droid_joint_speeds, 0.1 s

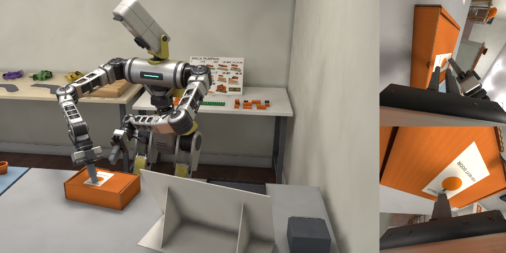R joints 74 23 -91 73 83 -47 -11, 569 -20 91, 27 46 -85, -86 51 0, 0. L joints 68 7 -108 108 6 -103 21, 437 -19 118, 87 6 -49, 49 4 87, 14. Torso joints 431. Base. Camera 1698 872 853, -86 -37 -36, -39 92 0

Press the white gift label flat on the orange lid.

[0.03, 0.36, -0.13, 0.80, -0.35, 0.05, 0.61, 1.00, 0.25, 1.04, 0.56, 0.77, 1.03, 0.31, -0.50, 0.66, 0.000, 0.000, 0.000, 0.00]
